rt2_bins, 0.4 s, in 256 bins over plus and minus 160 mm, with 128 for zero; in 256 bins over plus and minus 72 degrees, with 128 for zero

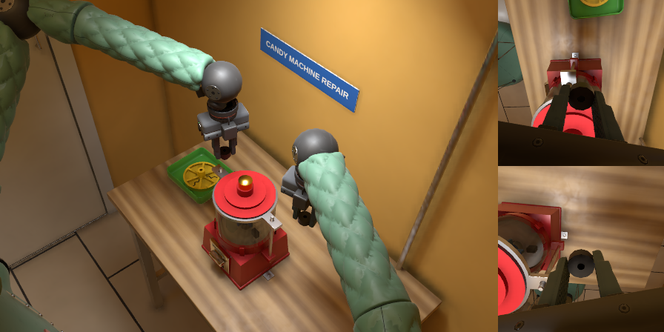R 719 -156 268, 0 0 -100, 31 -95 0, 31. L 688 99 299, 0 0 -100, 97 -26 0, 29. Base. Camera 206 -578 1121, 44 53 -73, 77 -63 1

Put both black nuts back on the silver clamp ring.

0 93 164 148 128 128 169 214 115 124 119 128 128 132 212 128 128 128
